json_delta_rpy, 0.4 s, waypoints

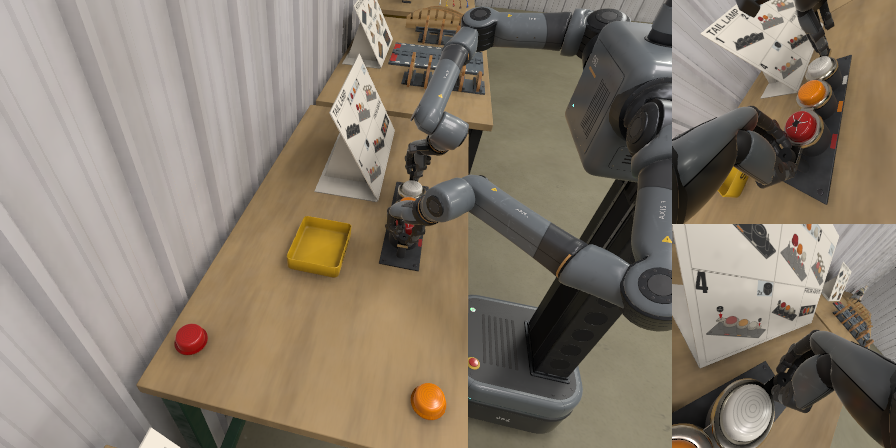R 472 -47 75, 1 0 -100, 44 -90 0, 18, tips 17 31 123, 25 65 124, 6 66 124, -13 41 65. L 469 223 74, 0 0 -100, -72 69 0, 18, tips 17 -30 123, 25 -65 124, 6 -64 124, -13 -40 66. Base. Camera 487 961 767, 15 -72 -68, -97 -23 3

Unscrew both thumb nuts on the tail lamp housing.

{"right": {"position": {"x": -0.2, "y": -0.6, "z": -0.4}, "rotation": {"roll": 0.1, "pitch": 0.2, "yaw": 12.3}, "grip": 0.02, "thumb": {"thumb_x": 1.9, "thumb_y": 21.5, "thumb_z": -7.2}, "index": {"index_x": -1.0, "index_y": -11.2, "index_z": -3.1}, "middle": {"middle_x": 0.0, "middle_y": -12.6, "middle_z": -4.1}, "ring": {"ring_x": 0.0, "ring_y": 0.0, "ring_z": -4.3}}, "left": {"position": {"x": 0.5, "y": -0.2, "z": -0.6}, "rotation": {"roll": 0.3, "pitch": -0.1, "yaw": 12.3}, "grip": 0.01, "thumb": {"thumb_x": 4.5, "thumb_y": -34.4, "thumb_z": -15.4}, "index": {"index_x": -1.0, "index_y": 16.4, "index_z": -5.9}, "middle": {"middle_x": 0.0, "middle_y": 17.1, "middle_z": -7.4}, "ring": {"ring_x": 0.0, "ring_y": 0.0, "ring_z": -5.2}}}
